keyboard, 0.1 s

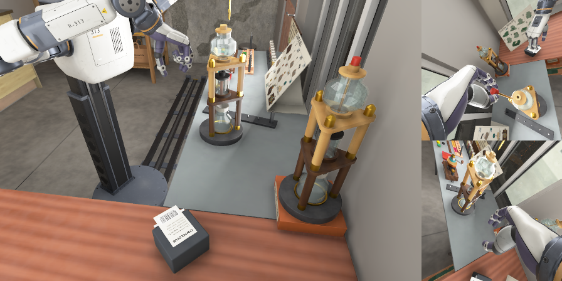R -104 286 699, 0 100 0, 79 0 61, 44, tips 15 17 124, 24 76 125, 7 77 125, -10 41 65, -21 39 59. L 65 75 984, 0 100 0, -38 0 93, 11, tips 15 -33 125, 25 -59 126, 7 -59 125, -10 -43 56, -22 -42 51. Base. Camera 710, 0 61 79, 100 0 0

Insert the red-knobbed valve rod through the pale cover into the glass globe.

L> a5 f2 s1 x11
